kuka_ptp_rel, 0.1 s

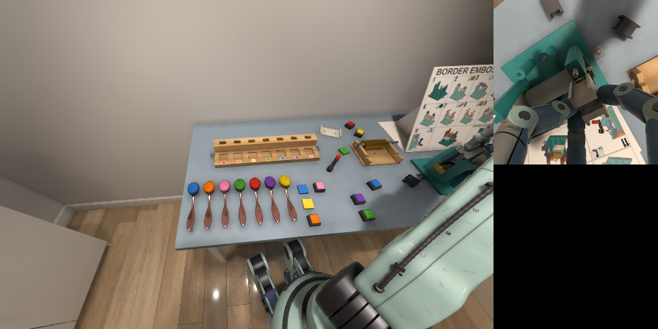R joints 79 32 59 13 86 -94, 155 -568 158, 0 -1 -100, 97 25 0, 14, tips 0 -6 146, 28 16 146, -6 4 147. Torso joints 72. Base. Camera 77 185 507, 57 -20 -80, -34 -94 0

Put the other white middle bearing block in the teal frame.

PTP_REL {A1 -0.05, A2 -0.14, A3 0.38, A4 0.00, A5 -0.26, A6 -0.01}
GRIP(0.0)
